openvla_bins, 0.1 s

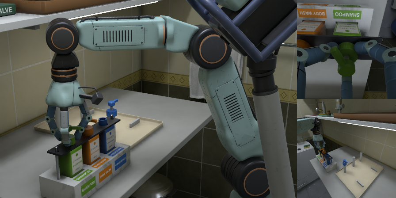R -197 94 1037, -1 95 33, -83 18 -53, 28, tips 0 -22 145, 19 10 145, -19 12 145. Base. Camera 1428, 0 -95 -32

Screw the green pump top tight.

128 128 128 127 167 142 23 128 128 128 128 128 128 128 128 128 128 128 128
